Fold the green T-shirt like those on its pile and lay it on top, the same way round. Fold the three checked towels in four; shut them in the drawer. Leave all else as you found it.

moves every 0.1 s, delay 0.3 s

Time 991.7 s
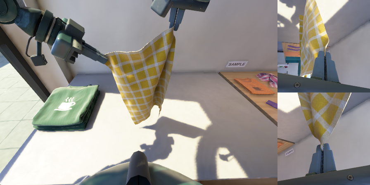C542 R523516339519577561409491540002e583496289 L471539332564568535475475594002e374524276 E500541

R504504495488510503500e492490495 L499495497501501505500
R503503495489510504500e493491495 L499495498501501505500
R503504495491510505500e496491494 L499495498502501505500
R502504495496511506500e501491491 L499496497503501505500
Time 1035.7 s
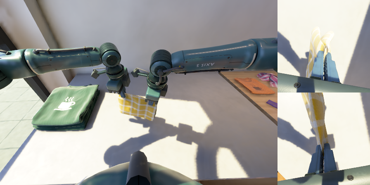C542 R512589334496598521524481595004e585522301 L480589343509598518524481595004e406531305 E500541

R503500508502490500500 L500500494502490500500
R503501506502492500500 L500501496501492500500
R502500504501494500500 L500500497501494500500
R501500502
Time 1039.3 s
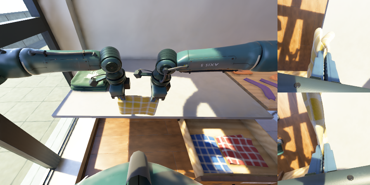C542 R514590339492597523502477597004e589523300 L480590340506597523502477597004e406529304 E500541

B464466500
B466467500
B469470500
B474475500
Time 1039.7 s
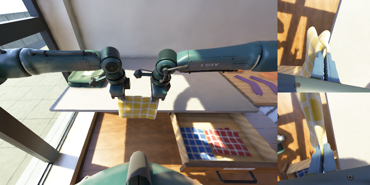C542 R514590339492597523502477597004e588523300 L480589340505597524502476597004e405530305 E500541

B479481500
B487488500
B495494500
B500497500
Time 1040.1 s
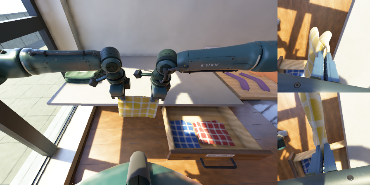C542 R514590339492597523502477597004e588523300 L480589340505597524502476597004e405529305 E500541

B501497500
B500493500
B499489500
B499485500
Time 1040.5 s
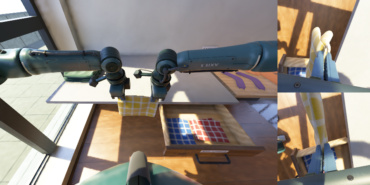C542 R514590339492597523502477597004e588523300 L480590340505597524502476597004e405529304 E500541

B499483500
B499480500
B499477500
B499474499
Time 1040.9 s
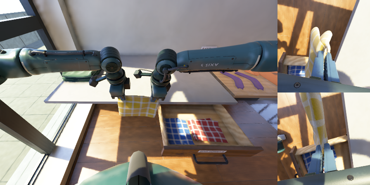C542 R514590339492597523502477597004e588523300 L480590340505597524502476597004e405530304 E500541

B499472499
B499470500
B499468500
B499466500
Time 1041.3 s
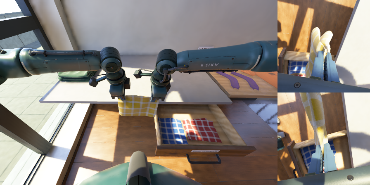C542 R514590339492597523502477597004e588523300 L480590340505597524502476597004e405530304 E500541

B498464500
B498462500
B499461500
B499461500
